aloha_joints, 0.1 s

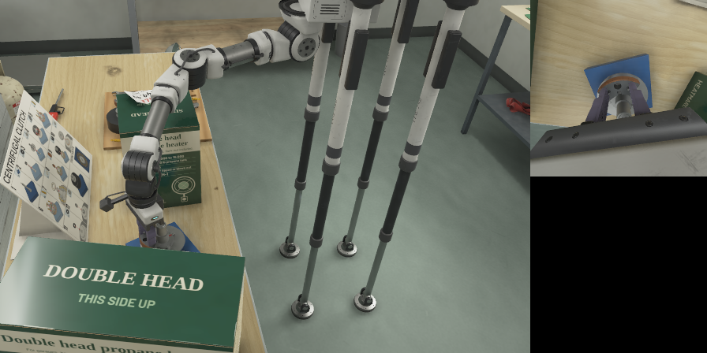R joints -20 89 -102 57 -84 79 47, 685 493 107, 1 0 -100, 50 -87 1, 36. Torso joints 676. Base. Camera 556 1378 1035, -14 -76 -64, -99 13 6
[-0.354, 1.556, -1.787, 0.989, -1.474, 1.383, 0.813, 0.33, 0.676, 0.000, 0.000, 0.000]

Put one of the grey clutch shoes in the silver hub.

[-0.355, 1.554, -1.788, 0.986, -1.475, 1.381, 0.811, 0.23, 0.676, 0.000, 0.000, 0.000]
